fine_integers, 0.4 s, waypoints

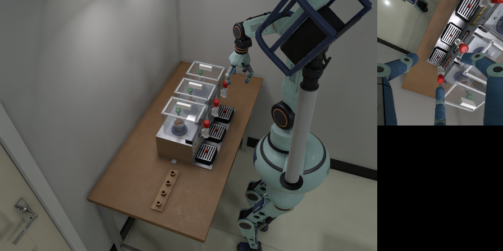R 260 -187 1121, 4 1 -100, 100 -2 4, 79, tips 0 -48 147, 42 24 147, -41 24 147. Base. Camera 21 1034 2078, 26 -64 -72, -94 -35 -2
26045,-18741,112082,22258,21843,607,7950,0,-4785,14664,4160,2370,14715,-4114,2379,14690,0,0,0

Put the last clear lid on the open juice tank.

25776,-18599,112007,22301,21893,587,7976,0,-4720,14661,4197,2382,14718,-4147,2419,14684,7,-17,0
